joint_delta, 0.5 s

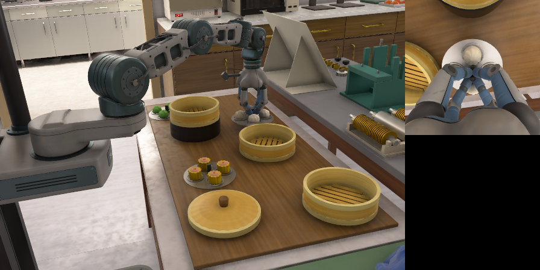R joints 6 -39 70 37 0 73 0, 682 279 792, 0 0 -100, 84 54 0, 7, tips 0 -13 156, 13 0 157, 0 13 157, -13 0 157. Torso joints 537. Base. Camera 215 -960 1306, 20 89 -42, 97 -24 -5

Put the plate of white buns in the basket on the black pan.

R578360353594510556638493t500508495i486500492m500485492r514500492 B500500500
